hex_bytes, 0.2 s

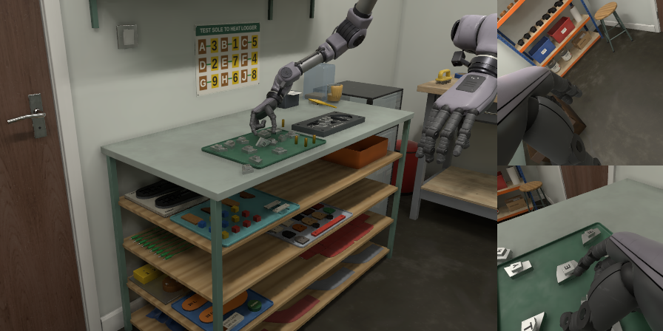R 63 471 1623, 15 76 -63, -99 14 -6, 33, tips 15 14 125, 23 79 126, 5 44 74, -11 40 66, -27 38 59. L 363 256 786, 0 100 0, 84 0 55, 96, tips 15 12 123, 26 -105 124, 5 -106 125, -16 -106 122, -40 -102 103. Base. Camera 1389, 0 35 94, 100 -1 0

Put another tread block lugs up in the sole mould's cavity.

7EF7F87F77697B7897ACE7FD8158038017E4800800800800800800800800800800800800800800800800000800800800800800800800800800800800800800800800800800800
